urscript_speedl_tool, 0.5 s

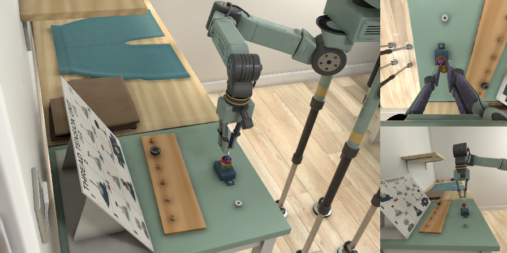R 173 762 876, -1 100 0, -94 -1 -33, 16. Camera 885, 6 63 77, 100 -9 0

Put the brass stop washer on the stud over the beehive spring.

speedl(in_tool([-0.001, -0.011, 0.017, 0.00, 0.00, -0.01]), a=5)
rq_move(233)
